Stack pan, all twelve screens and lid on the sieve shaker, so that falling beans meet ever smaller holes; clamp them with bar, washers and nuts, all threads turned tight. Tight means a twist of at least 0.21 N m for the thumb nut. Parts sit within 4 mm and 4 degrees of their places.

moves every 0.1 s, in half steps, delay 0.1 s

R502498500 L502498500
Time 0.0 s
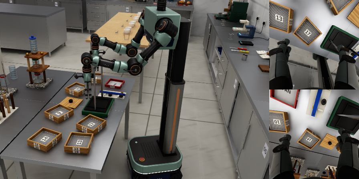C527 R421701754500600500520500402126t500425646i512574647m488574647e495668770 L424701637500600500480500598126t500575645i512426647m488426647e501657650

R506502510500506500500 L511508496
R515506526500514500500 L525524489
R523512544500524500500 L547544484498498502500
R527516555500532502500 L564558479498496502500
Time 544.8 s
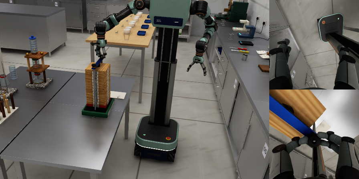C527 R438668717499600500442500581023t500478629i512515630m488521631e444622795 L634705753500600500411500546126t500575645i512426647m488426647e670621820

Rt500493500i500510499m500506499
Rt500488503i500521503m500514505
Rt500486508i500522507m500513507
Rt500490507i500513507m500511507
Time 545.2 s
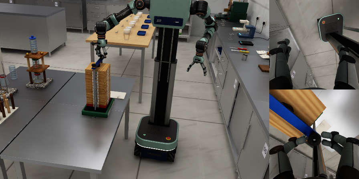C527 R438668718500600500442500581043t500469631i512529632m488530633e444622796 L635705754500600500411500546126t500575645i512426647m488426647e670621820

Ri500505505
hold
hold
hold
hold
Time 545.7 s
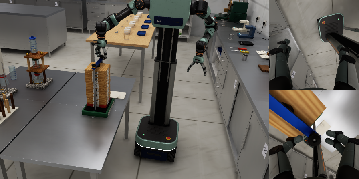C527 R438668717500600500442500582059t500461637i512538638m488537638e444622796 L634705754500600500411500546126t500575645i512426647m488426647e670621820

R502490502t500499500
R502472502
R505450503
R514432503
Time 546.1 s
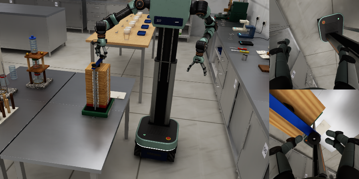C527 R438665718499600500442500582060t500461637i512538638m488537638e443620796 L635705754500600500411500546126t500575645i512426647m488426647e670621820

R523422505
R531422507
R531430507
R523448505
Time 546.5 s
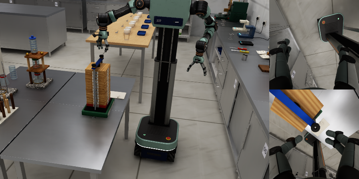C527 R442650718499600500442500581060t500461637i512538639m488537638e438613795 L635705754500600500411500546126t500575645i512426647m488426647e670621820

R516466503
R507484504
hold
hold
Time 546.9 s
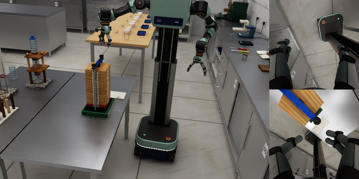C527 R446643719499600500442500582060t500461637i512538639m488537638e437610794 L635705753500600500411500546126t500575645i512426647m488426647e670621820

R502498500
hold
hold
hold
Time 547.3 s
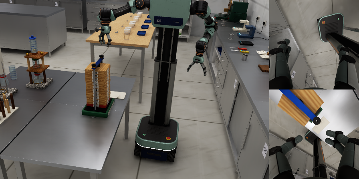C527 R446643719500600500442500582060t500461637i512538639m488537638e437610794 L635705754500600500411500546126t500575645i512426647m488426647e670621820

hold
hold
hold
hold
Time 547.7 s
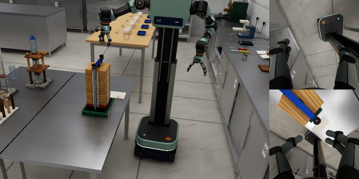C527 R446643719499600500442500582060t500461637i512538639m488537638e437610794 L635705754500600500411500546126t500575645i512426647m488426647e670621820

hold
hold
hold
hold
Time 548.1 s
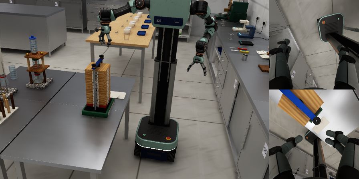C527 R446643719499600500442500582060t500461637i512538639m488537638e437610794 L635705754500600500411500546126t500575645i512426647m488426647e670621820

done
